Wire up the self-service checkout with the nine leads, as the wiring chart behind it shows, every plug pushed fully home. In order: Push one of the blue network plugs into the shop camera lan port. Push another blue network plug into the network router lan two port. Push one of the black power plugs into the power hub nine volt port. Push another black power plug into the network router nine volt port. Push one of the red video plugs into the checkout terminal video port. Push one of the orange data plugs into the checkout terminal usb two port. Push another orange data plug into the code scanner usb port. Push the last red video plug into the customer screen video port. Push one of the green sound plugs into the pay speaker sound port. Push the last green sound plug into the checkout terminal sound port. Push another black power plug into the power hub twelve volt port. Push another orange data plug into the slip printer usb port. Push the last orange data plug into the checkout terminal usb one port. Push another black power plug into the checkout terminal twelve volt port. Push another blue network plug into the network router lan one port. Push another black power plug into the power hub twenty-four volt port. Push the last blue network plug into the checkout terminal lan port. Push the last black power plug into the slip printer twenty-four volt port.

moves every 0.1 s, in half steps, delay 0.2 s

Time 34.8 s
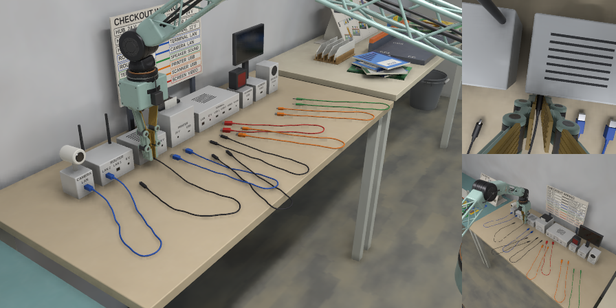C528 R435676594501600500559500581009e530534554

R479500514
R484500512
R492500506
R500500500503500506510
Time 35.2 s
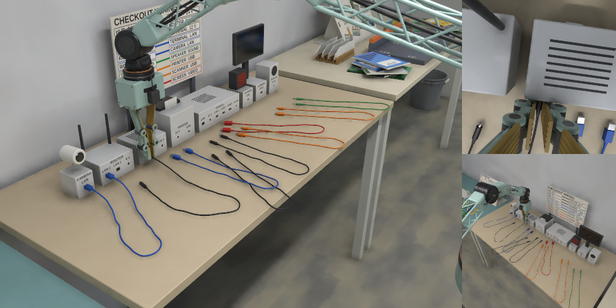C528 R434676595503600498559500581009e528539555

R501500499
hold
hold
R501500499
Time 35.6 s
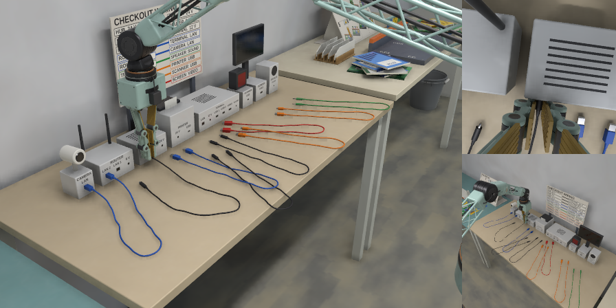C528 R434676595501600500559500581015e529536555

hold
hold
hold
R502476489500502500535
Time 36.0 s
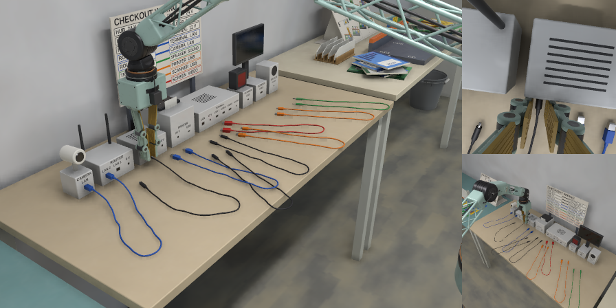C528 R434676595500600500559500581020e530535554

R507456471500506500500
R505460437501514501500
R501486409500522500500
R499500394500524497500
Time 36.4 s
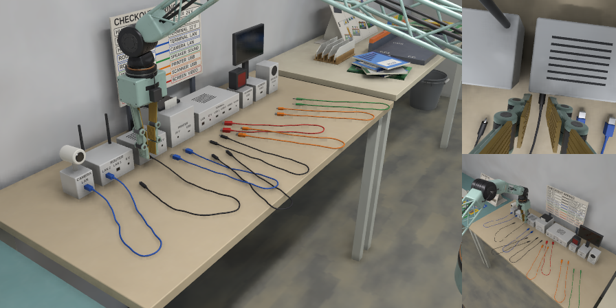C528 R435671592500600500560500580032e531530552

R501500395500524497500
R500502411499520499500
R501502436499516499500
R501502466
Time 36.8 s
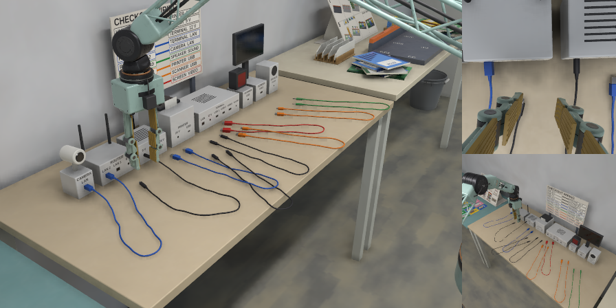C528 R435670570500600501573500568054e530522539

hold
R500500500497500500500
hold
hold
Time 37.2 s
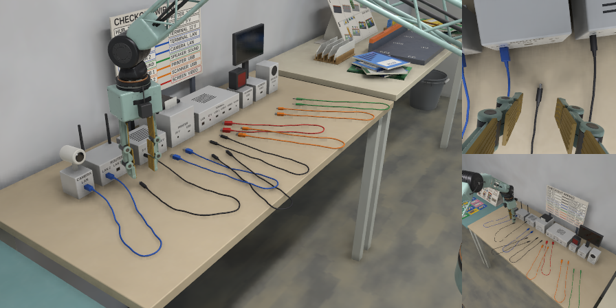C528 R435670561500600501578499562054e529520534

R499518501499500499470
R500536500
R500550500500500500500
R501546499
